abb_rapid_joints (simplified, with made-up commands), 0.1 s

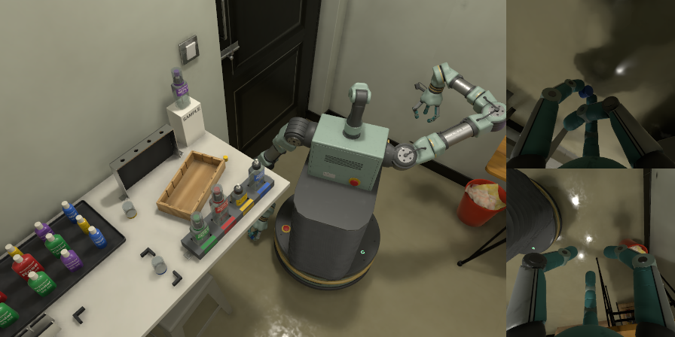R joints 125 54 -110 110 -105 113 -97, 430 -296 752, -1 -1 -100, 37 -93 0, 46, tips 0 -31 146, 27 16 146, -27 16 147. L joints 11 31 -126 55 -154 34 48, -69 387 37, -34 22 -91, 77 -50 -41, 25, tips 0 -28 102, 18 -9 150, -12 -5 148. Torso joints 14. Base. Camera -1084 -22 1958, 60 24 -77, 35 -94 -2
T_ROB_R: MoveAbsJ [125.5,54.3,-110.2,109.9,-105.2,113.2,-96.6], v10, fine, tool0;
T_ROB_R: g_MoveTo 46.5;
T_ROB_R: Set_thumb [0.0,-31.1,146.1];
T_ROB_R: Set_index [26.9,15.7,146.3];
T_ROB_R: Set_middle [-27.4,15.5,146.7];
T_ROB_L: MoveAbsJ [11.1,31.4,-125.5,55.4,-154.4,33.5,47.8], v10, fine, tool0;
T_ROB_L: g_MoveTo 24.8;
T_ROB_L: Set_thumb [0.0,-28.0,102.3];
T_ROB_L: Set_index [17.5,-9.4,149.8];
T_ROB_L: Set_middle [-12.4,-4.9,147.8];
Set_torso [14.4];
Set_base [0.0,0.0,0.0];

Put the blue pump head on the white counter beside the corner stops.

T_ROB_R: g_MoveTo 46.9;
T_ROB_R: Set_thumb [0.0,-31.2,146.1];
T_ROB_R: Set_index [27.2,15.8,146.4];
T_ROB_R: Set_middle [-26.5,16.0,146.2];
T_ROB_L: MoveAbsJ [11.3,32.0,-125.5,56.6,-155.3,34.1,48.2], v50, fine, tool0;
T_ROB_L: g_MoveTo 10.1;
T_ROB_L: Set_thumb [0.0,-28.3,102.0];
T_ROB_L: Set_index [13.5,-8.3,148.8];
T_ROB_L: Set_middle [-7.8,-3.9,146.7];
Set_base [-0.2,-0.1,0.0];
